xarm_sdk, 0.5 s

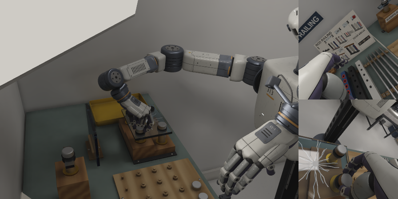R 549 -219 926, 1 0 -100, -86 51 -1, 26, tips 16 26 124, 25 66 125, 7 68 125, -10 43 56, -22 41 51. L 459 306 1137, 0 0 -100, -100 0 0, 96, tips 15 12 123, 21 -106 124, 4 -106 125, -13 -107 122, -28 -104 102. Base. Camera 798 692 1596, -26 -83 -50, -96 30 0
right.set_servo_cartesian([549.1, -219.2, 926.0, -179.4, 0.4, -121.0])
right.set_gripper_position(231)
right.move_thumb(16.2, 25.9, 124.2)
right.move_index(24.5, 66.2, 125.3)
right.move_middle(6.7, 67.8, 125.4)
right.move_ring(-10.0, 43.1, 55.8)
right.move_little(-21.8, 41.5, 51.2)
left.set_servo_cartesian([459.1, 305.9, 1137.1, -180.0, 0.0, -90.0])
left.set_gripper_position(850)
left.move_thumb(15.1, 12.0, 123.1)
left.move_index(21.1, -105.7, 124.2)
left.move_middle(4.0, -106.2, 125.3)
left.move_ring(-12.5, -106.9, 121.5)
left.move_little(-28.1, -104.4, 102.2)
base.move(0.0, 0.0, 0.0)

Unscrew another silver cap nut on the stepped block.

right.set_servo_cartesian([549.5, -219.2, 927.4, -180.2, 0.1, -81.2])
right.set_gripper_position(232)
right.move_thumb(15.9, 23.9, 124.2)
right.move_index(24.6, 67.4, 125.3)
right.move_middle(6.8, 69.1, 125.5)
right.move_ring(-10.1, 43.3, 55.6)
right.move_little(-21.4, 41.5, 51.2)
left.set_servo_cartesian([459.6, 305.6, 1136.9, -180.0, -0.1, -90.0])
base.move(0.0, 0.1, 0.0)
